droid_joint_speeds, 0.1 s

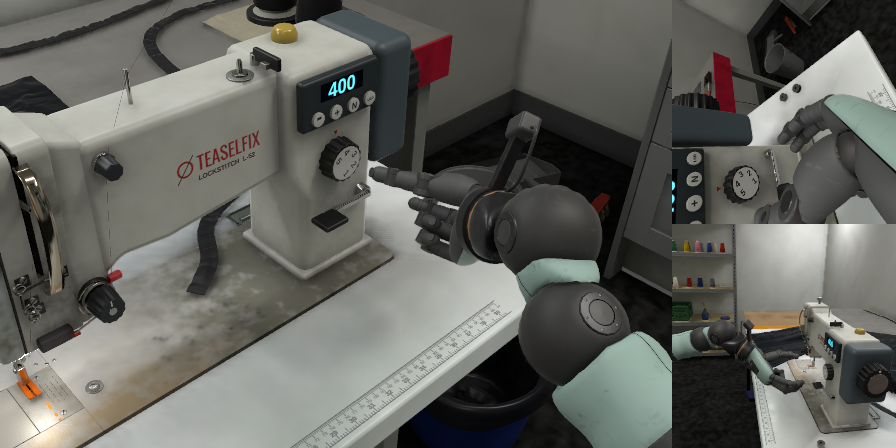R joints 8 5 111 26 -54 107, 567 -159 927, 98 11 -14, 0 -76 -64, 69, tips 15 5 124, 24 88 125, 5 89 126, -11 40 66, -27 38 60. Torso joints 238. Base. Camera 137 343 1361, 58 -55 -59, -68 -73 1

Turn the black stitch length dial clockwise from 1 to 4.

done
